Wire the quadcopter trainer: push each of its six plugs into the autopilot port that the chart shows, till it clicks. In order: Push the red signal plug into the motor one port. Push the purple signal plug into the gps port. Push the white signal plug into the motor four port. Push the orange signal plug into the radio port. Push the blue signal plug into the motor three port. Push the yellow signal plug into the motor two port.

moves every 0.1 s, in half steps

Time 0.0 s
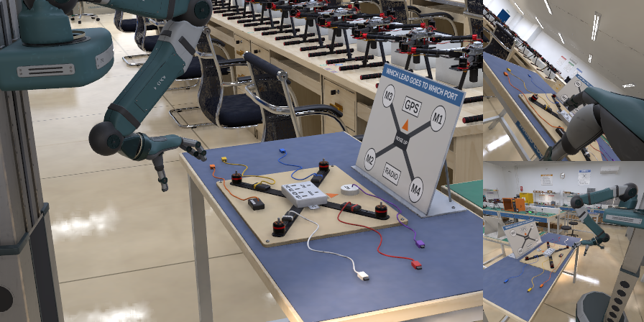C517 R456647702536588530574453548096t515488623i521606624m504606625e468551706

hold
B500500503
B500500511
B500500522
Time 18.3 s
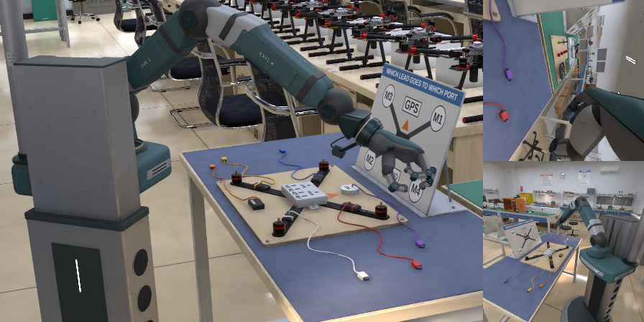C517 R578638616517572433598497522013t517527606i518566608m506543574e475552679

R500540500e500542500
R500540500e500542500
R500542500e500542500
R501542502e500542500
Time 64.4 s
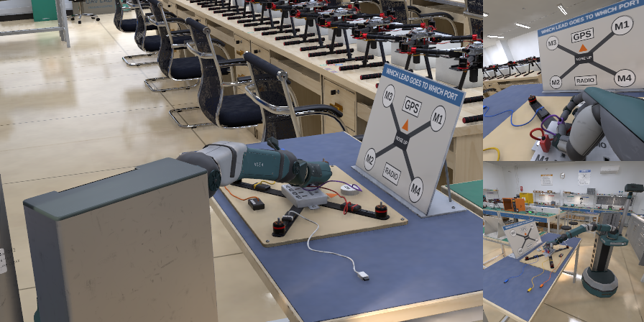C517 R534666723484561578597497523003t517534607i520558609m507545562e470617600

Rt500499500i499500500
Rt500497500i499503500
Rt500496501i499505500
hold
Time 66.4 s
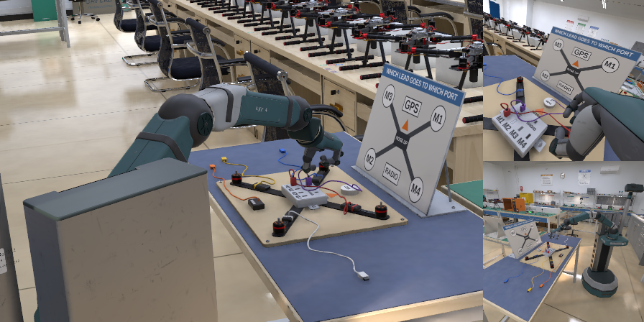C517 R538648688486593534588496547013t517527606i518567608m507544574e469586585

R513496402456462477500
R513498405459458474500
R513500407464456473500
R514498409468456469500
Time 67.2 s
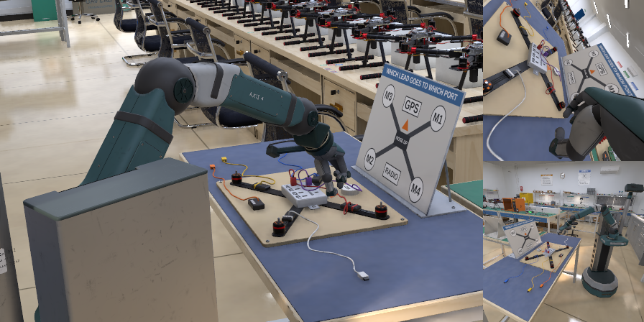C517 R544647649525597492544496590013t517527606i518567608m507544574e464567566

R512498397481466456500
R514500393484470453500
R514500393485476452500
R513500405488484458500
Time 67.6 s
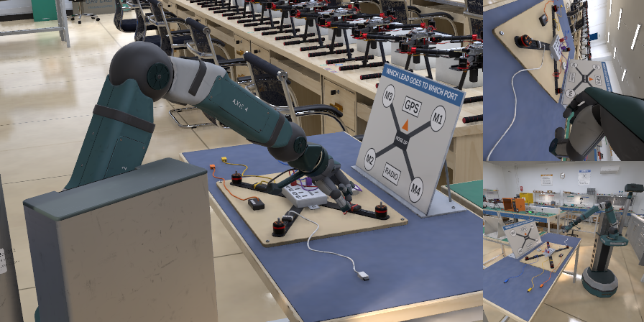C517 R548646624562578490520497598013t517527606i518567608m507544574e456558554

R512500421490492467500
R510500450496496480500
R506500479498500491500
hold
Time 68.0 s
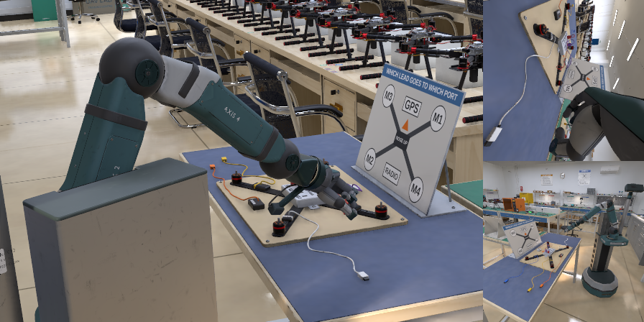C517 R550646616571569490517497599013t517527606i518567608m507544574e454555549

hold
hold
hold
B501500499
B505500495
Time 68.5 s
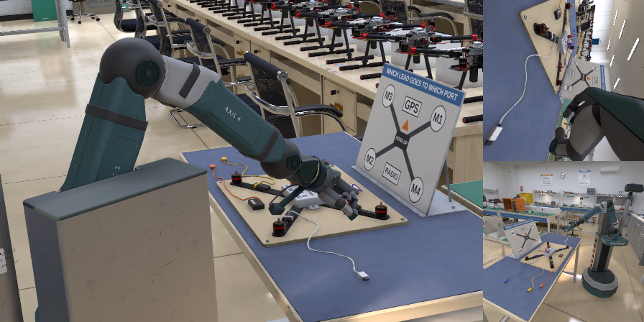C517 R550646615571569490517497599013t517527606i518567608m507544574e454555549

B511500489
B519500481
B526499473
R500500500 B533499466
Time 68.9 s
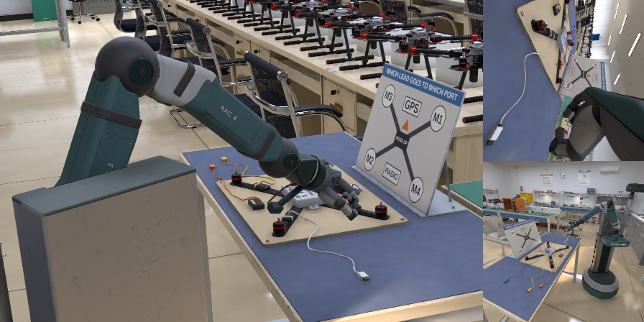C517 R550646615571569486522497597013t517527606i518567608m507544574e451555554

B539499461
B546498455
R500500500 B551498448
B556497444
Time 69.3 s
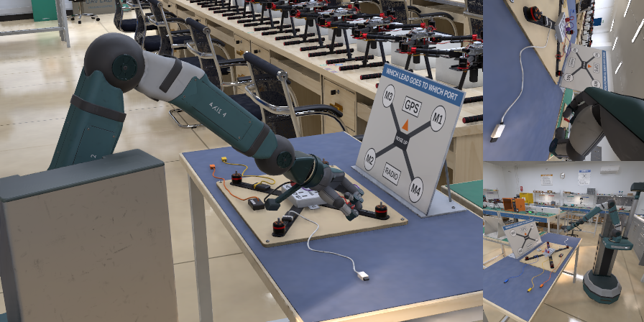C517 R551646614568569477535497594013t517527606i518567608m507544574e444555567

B560497439
B564496436
B568496433
B570495431
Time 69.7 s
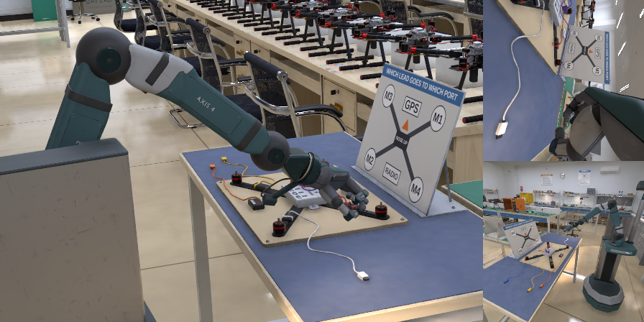C517 R551646612563569465550497586013t517527606i518567608m507544574e437555587

B571495429
B572495429
B572495429
B572495429
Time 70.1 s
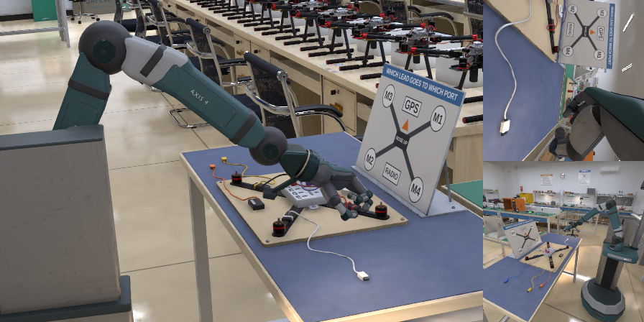C517 R552646611553569451570497572013t517527606i518567608m507544574e435555610

B571495431
B568495433
B565496435
B561496441
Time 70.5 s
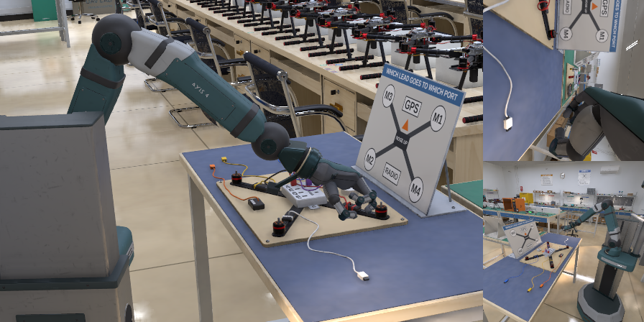C517 R551646610542569441583497556013t517527606i518567608m507544574e437555633

B557496444
B553497448
B547497455
B541498460
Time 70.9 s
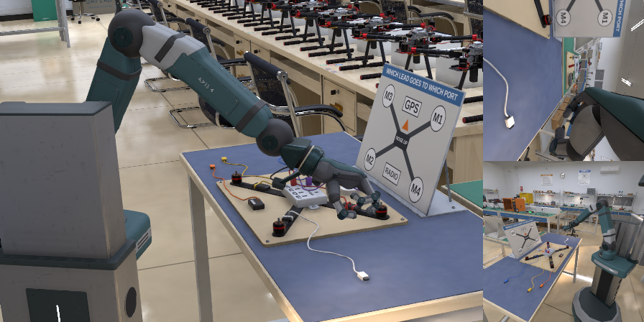C517 R551646608531569435591497541013t517527606i518567608m507544574e442555650

B535498466
R500500500 B528498473
B521499480
B514499489
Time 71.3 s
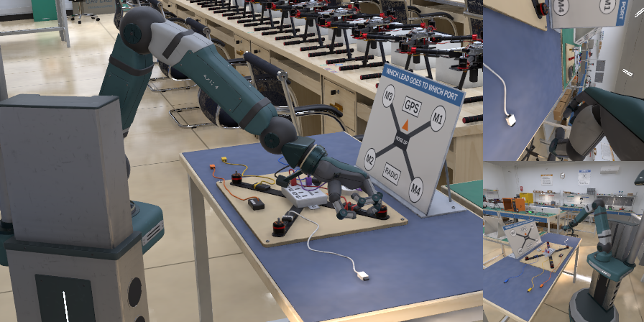C517 R551646608526569433594497533013t517527606i518567608m507544574e446555660

R500500500 B507499494
hold
R499500498500500500500
hold
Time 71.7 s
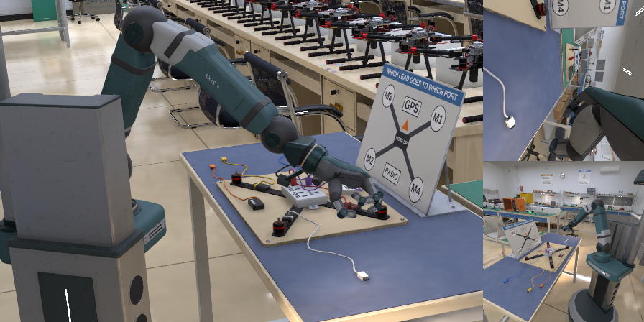C517 R551646609525569433594497533013t517527606i518567608m507544574e447555661

hold
hold
hold
hold
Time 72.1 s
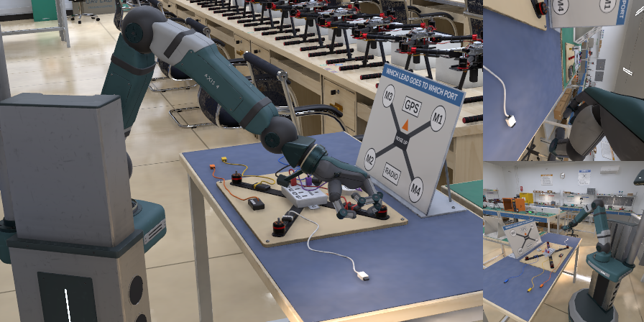C517 R551646608525569432595497532013t517527606i518567608m507544574e447555661

hold
R499532496 B500500500
R496566493497500500500
R495588488496500498500
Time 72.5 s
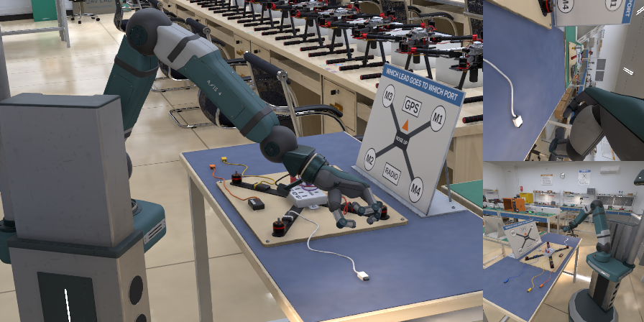C517 R551653607525569432595498532013t517527606i518567608m507544574e450557659

R494594487
R495584488497502500500
R498564491
R497534497499500498500
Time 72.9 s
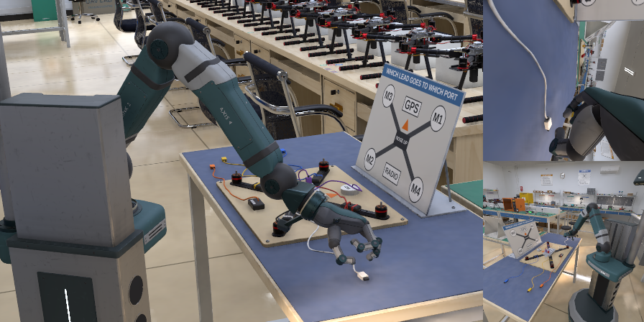C517 R550670605525567430595498532013t517527606i518567608m507544574e460564654

R497510500
hold
R500500500
R502502499
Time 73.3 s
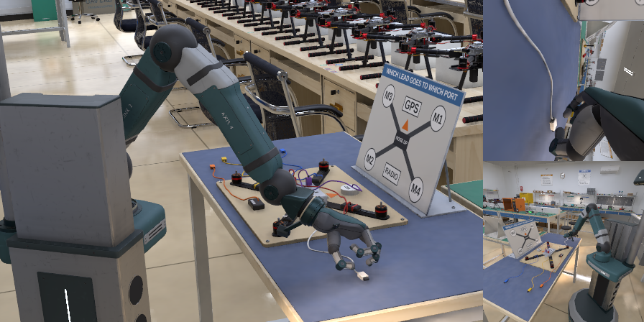C517 R550672605525567430595497532013t517527606i518567608m507544574e461565653

R502508496
R503516492500502500500
R503524495
R502526499
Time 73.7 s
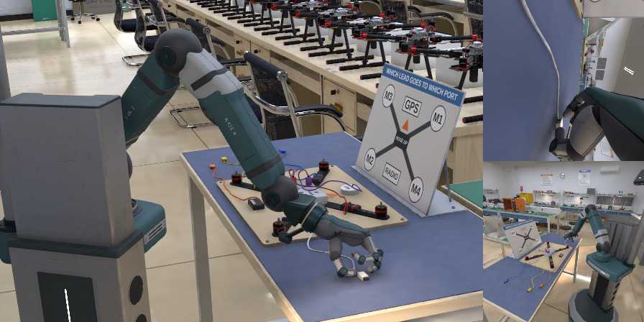C517 R550676604525567430595497531013t517527606i518567608m507544574e463567652

R500516500
hold
R498506501501500502500t501504501i500495500
hold
hold
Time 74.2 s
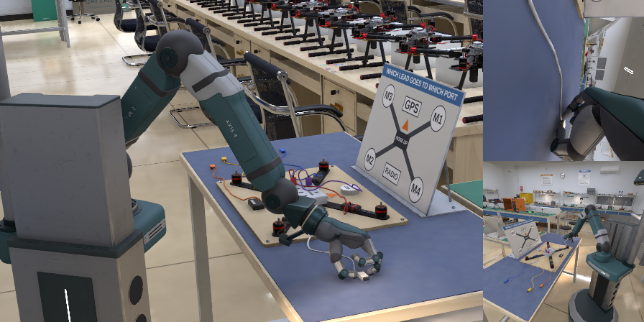C517 R550676604525567430595497531011t516529606i517566608m507544574e464567651

Rt502503500i501495500
Ri501495500
Ri501494500
Rt501497500i501494500
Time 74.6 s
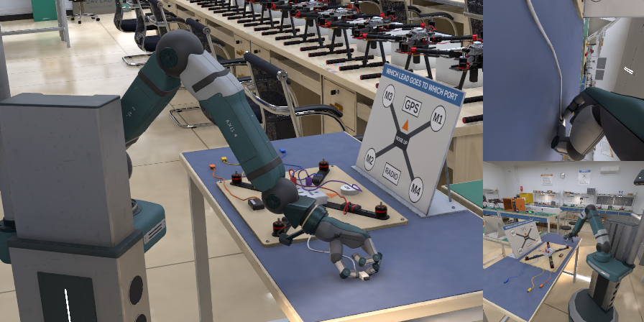C517 R551676604525567430595497531005t517532606i518561608m507544574e464567651

Ri501494499
Ri501494499
Ri501494499
R497508500
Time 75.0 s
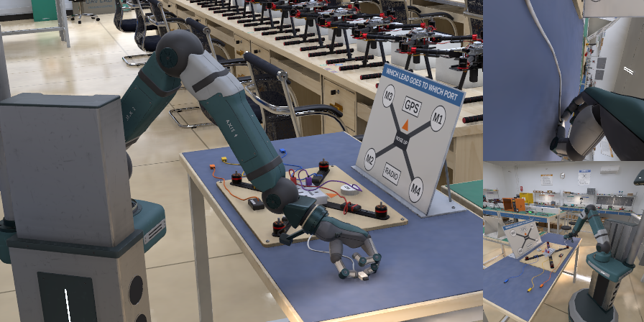C517 R551676604525567430595497531006t517529606i519557608m507544574e464567651

Ri500499500
Rt500503499i500498498
Rt501506498i501495497m500500497
Rt501507498i501493497
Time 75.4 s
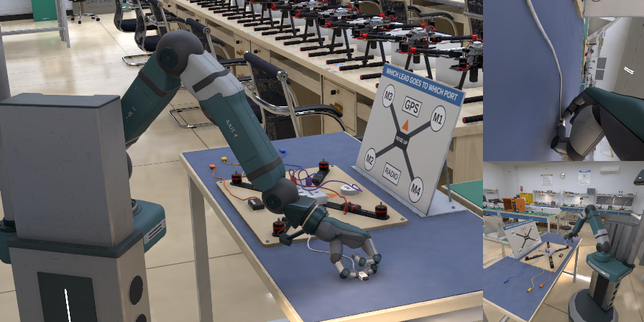C517 R551676604525567430595497531004t517532606i519557607m507544572e464567651

Rm500500497
Rm500500497
Rm500500497
Rm500500497
Rt501505496i502490494m500500497
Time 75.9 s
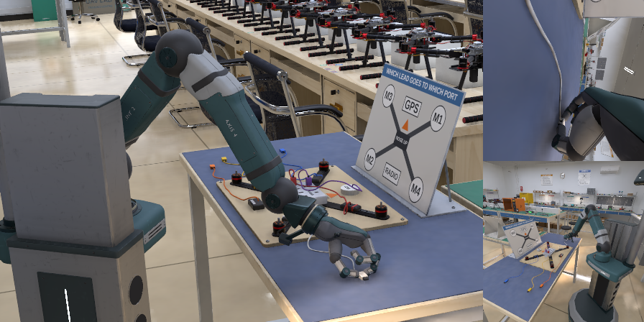C517 R550676604525567430595497531003t517533606i518557608m507544568e464567651

R500500500t502511494i503485491m500500497
R500492500t502514492i504483489m500500497
R498482504t502515491i504481488m500500497
R495470510502500499500t501513493i503484491
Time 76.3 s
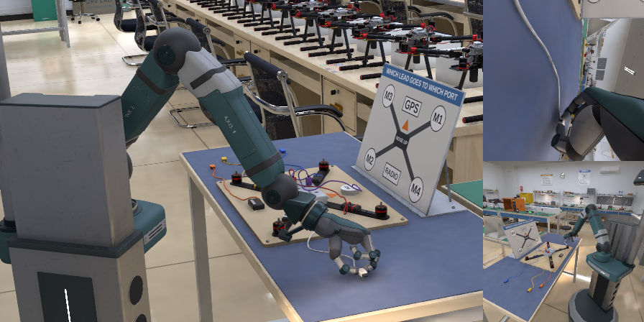C517 R550674605525568431595497531003t518533607i518557609m507544564e463566652

R491456521511504504500t500508495i502488493m500501498
R490442525522508507500t500507496i502489494
R493446519533518508500t500508495i502488493
R498460510543528510500t500510494i503487492
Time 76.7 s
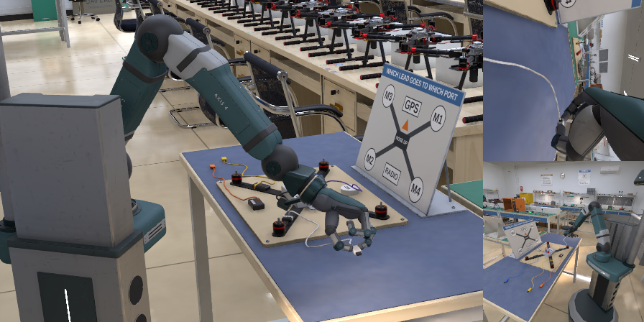C517 R548663609515581443598497521003t518533607i518557609m507545563e455560657

R501472502546534508500t500509495
R500476500544538505500t500510494
R500482500541540502500t500507496i502489494
R500484500541542499500
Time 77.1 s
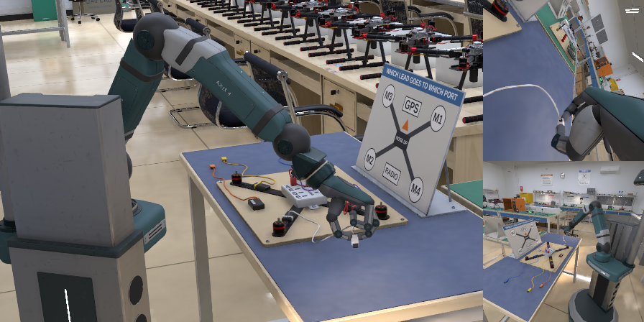C517 R548659611500595470600497491003t518533607i518557609m507545563e453559657

R500488500539544496500
R500490500535544491500
R500492500533546490500
R499492498534546487500
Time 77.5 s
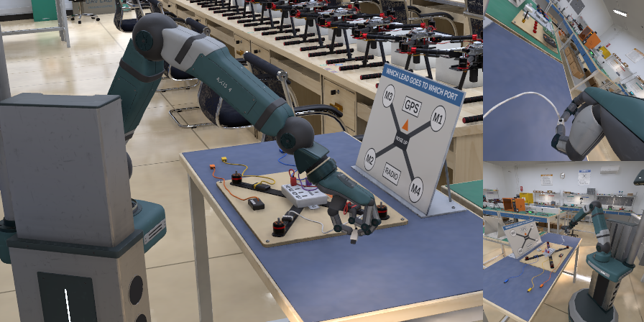C517 R548657612501600497591498458003t518533607i518557609m507545563e452559656

R500492497531546484500
R499494498528546481500t500508495i503488493
R500494500527544477500
R500496500528544474500t500507496i501489494
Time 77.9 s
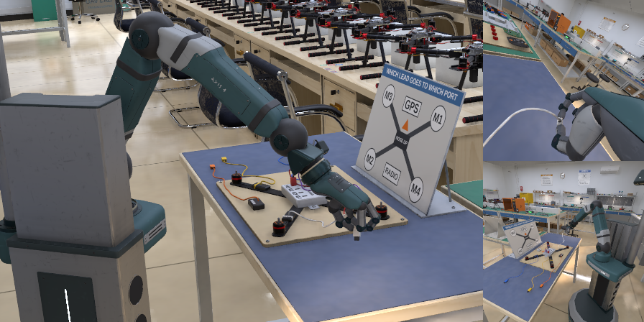C517 R548656612519597515571497429002t517533607i526555609m507545563e451558656

R500496500526542472500i495491494
R500498500525540468500t502508495i495490493
R500500500524538464500t502507496
R500500500523534462500
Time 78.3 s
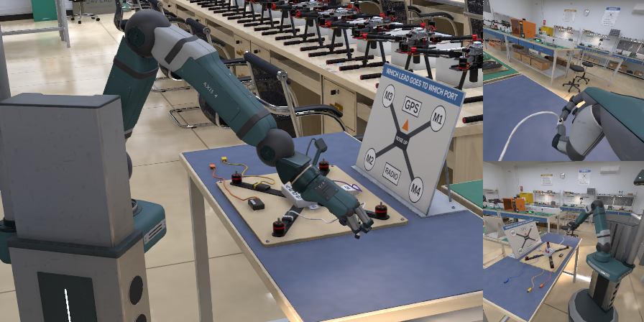C517 R550655613548585523546498411003t517533607i521557609m507545563e449557657

R500500500518526466500
R500500500511518472500
R500500500505510485500
hold
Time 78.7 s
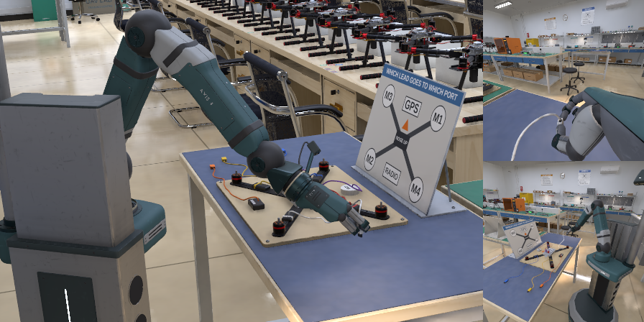C517 R550654613563574522535498406003t518533607i521557609m507545563e449557657

hold
R500500500500500500500
B496500505
B489500513
